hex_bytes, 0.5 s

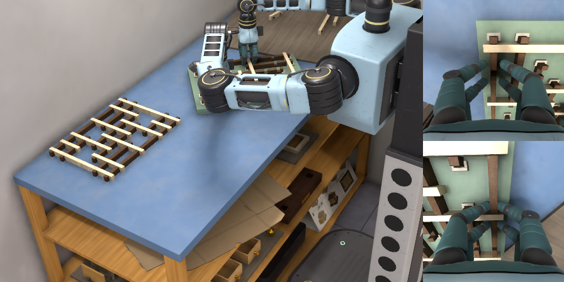R 69 1071 1893, 0 100 0, -13 0 99, 5, tips 19 -10 130, 19 11 130, -19 12 130, -19 -10 130. L -33 1060 1656, 0 100 1, -13 -1 99, 19, tips 19 18 131, 19 -18 131, -19 -18 131, -19 18 131. Base. Camera 1911, -3 60 80, 100 6 0

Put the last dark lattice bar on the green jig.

800800800800800800FFF8008008008008008008008008008008008008037FE836800800800DF08007C18008008338018008308018007D0801800800800
